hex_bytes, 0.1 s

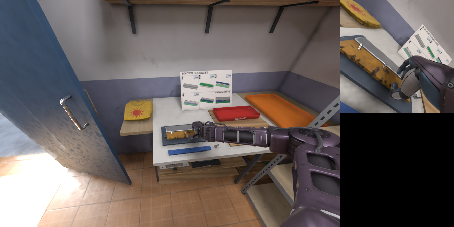R 137 498 450, -3 97 24, -11 -24 96, 12, tips 14 20 90, 15 55 92, 5 34 61, -8 32 55, -18 33 49. Base. Camera 556, 0 62 78, 100 0 0

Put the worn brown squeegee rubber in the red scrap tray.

800800800800800800E528008008008087DA7E5800800800800800800800800800800800800
